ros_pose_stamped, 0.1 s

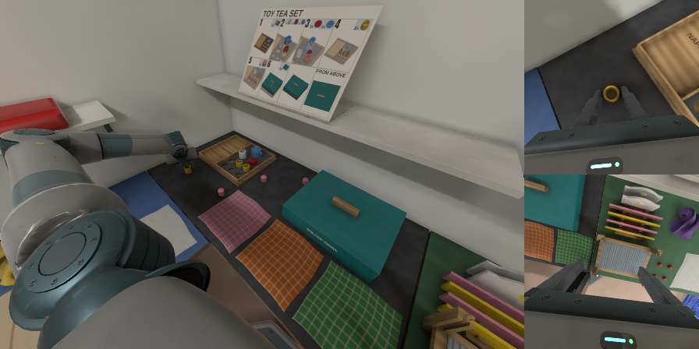R 410 -322 1147, 0 0 -100, 0 -100 0, 128. L 435 800 789, 23 44 -87, 89 -45 0, 48. Base. Head 38 42. Camera 119 53 1384, 58 46 -67, 62 -79 0
right_pose: {position: {x: 0.4097, y: -0.3224, z: 1.1475}, orientation: {x: -1.000, y: 0.000, z: 0.001, w: 0.000}}
right_gripper: {position: 0.1280}
left_pose: {position: {x: 0.4345, y: 0.7997, z: 0.7892}, orientation: {x: -0.823, y: -0.506, z: -0.219, w: 0.134}}
left_gripper: {position: 0.0476}
base: {forward: 0.0000, left: 0.0000, turn_left: 0.000}
head: {pan: 0.663, tilt: 0.733}

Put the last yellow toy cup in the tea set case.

right_pose: {position: {x: 0.4098, y: -0.3224, z: 1.1474}, orientation: {x: -1.000, y: 0.000, z: 0.000, w: 0.000}}
left_pose: {position: {x: 0.4346, y: 0.7998, z: 0.7893}, orientation: {x: -0.823, y: -0.506, z: -0.220, w: 0.134}}
left_gripper: {position: 0.0396}
base: {forward: 0.0002, left: -0.0002, turn_left: 0.000}
head: {pan: 0.661, tilt: 0.733}
